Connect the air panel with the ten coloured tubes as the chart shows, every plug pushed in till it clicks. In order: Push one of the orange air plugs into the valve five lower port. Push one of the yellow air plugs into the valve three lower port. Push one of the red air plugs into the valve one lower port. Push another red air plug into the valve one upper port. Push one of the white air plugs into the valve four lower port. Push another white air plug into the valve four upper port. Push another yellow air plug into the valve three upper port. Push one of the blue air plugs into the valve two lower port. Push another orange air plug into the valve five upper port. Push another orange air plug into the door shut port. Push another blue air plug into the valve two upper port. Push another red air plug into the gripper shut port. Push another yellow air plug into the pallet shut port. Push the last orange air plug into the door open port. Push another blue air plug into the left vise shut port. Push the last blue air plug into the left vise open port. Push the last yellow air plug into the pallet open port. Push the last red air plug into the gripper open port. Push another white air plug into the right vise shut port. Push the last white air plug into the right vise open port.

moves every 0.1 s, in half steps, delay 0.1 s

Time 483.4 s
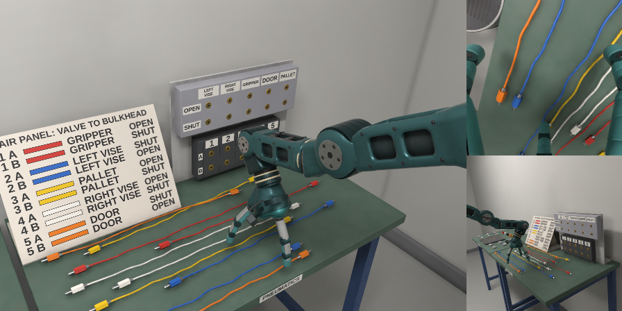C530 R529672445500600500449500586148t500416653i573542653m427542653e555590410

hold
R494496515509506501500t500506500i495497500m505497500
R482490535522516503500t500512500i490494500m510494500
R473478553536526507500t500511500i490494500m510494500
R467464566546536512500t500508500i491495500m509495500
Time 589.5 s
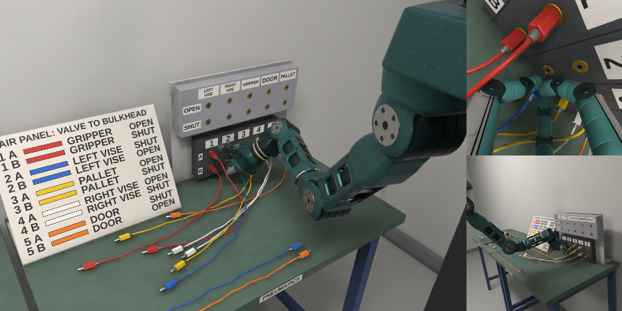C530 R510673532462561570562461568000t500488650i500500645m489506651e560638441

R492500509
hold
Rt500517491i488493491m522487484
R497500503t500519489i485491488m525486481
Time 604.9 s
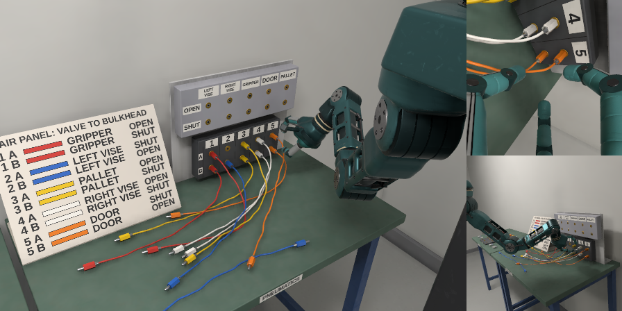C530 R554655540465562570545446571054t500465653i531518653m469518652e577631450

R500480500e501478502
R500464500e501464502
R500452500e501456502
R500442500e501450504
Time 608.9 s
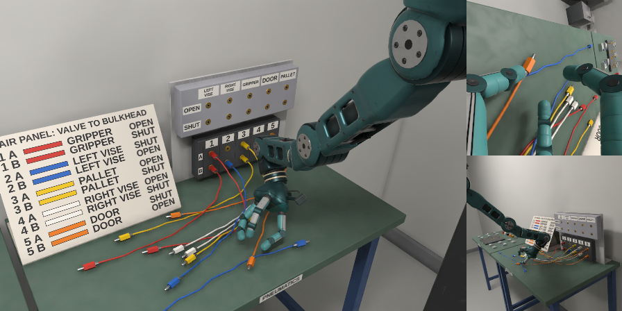C530 R522675448459549424413454517054t500465653i530518653m469518652e553605443

hold
R500500500
hold
hold
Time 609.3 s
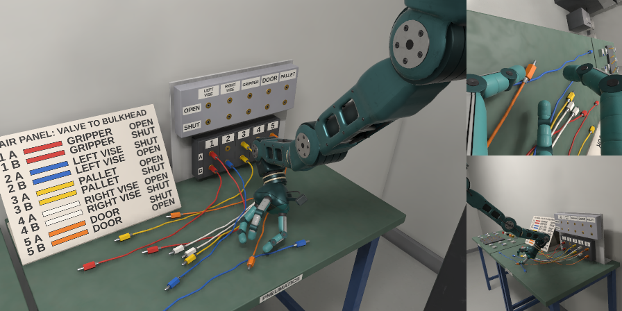C530 R523675447460549422412455517054t500465653i530518653m469518652e552604443

R496508489504496499500t500503500i497498500m502499500
R495516478508492498500t500506500i495497500m504498500
R493520473508492498500i495497500m504498500
R494518477506492500500t500506500i495497500m504498500
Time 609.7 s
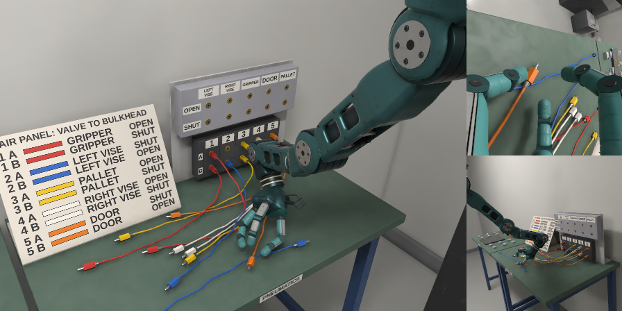C530 R522677444463552423411455512047t500469653i527516653m472516652e552607440

R496518480506496500500t500505500i495497500m504498500
R498516486506498498500t500505500i495497500m504498500
R497514490504500499500t500505500i495497500m504498500
R498514494502500499500t500505500i495497500m504498500
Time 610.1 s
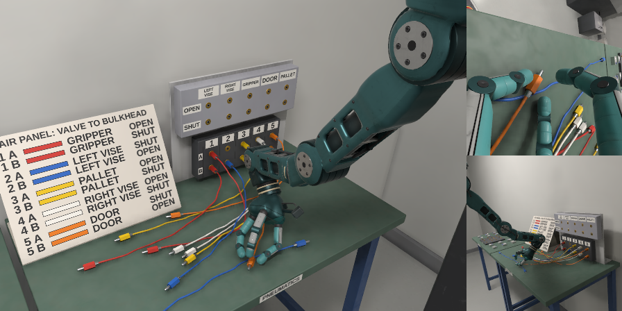C530 R521681441466555424411456507034t500476653i521512653m476514652e551610434

R499512496t500505500i495497500m504498500
R499508498t500505500i495497500m504498500
R500510500t500505500i495497499m504498500
R500512500t500505500i495497499m504498500
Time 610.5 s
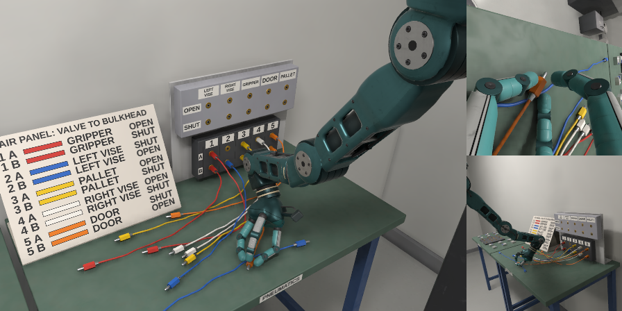C530 R521683440466556424411455507021t500483652i515509653m481511652e551610435

R500514500t500499501i495497500m503498501
R501516497t500497500m498501501
Rt500505498i494496497m505497498
Rt500515493i483490488m517490490
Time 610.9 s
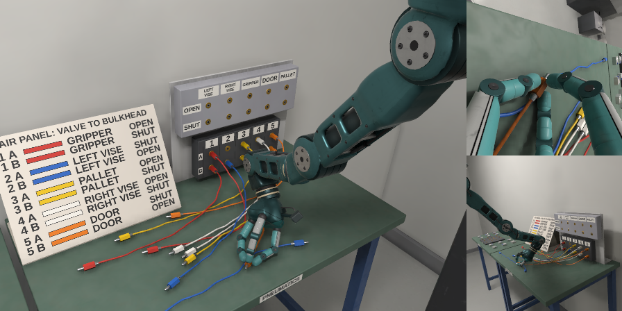C530 R520684440465555424411454507013t500486651i510506653m484509651e550608437

Rt500524487i474485478m528484481
Rt500525485i477487479m529483479
hold
Ri477487480
Ri478487481
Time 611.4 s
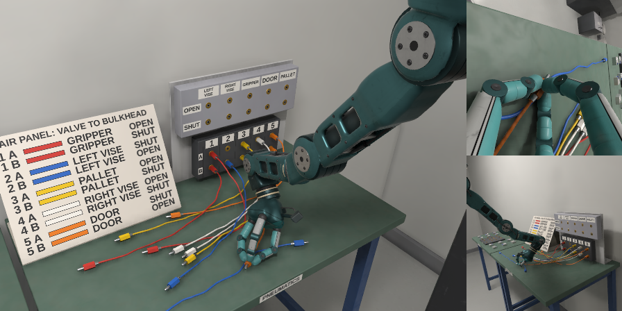C530 R520684440466555424411455507005t500489651i504502648m486508650e550608437

hold
R503510501501500497500
R506486511495494504500
R509464520490490509500
R506464517490492509500
Rt500517490i487493490m521488486
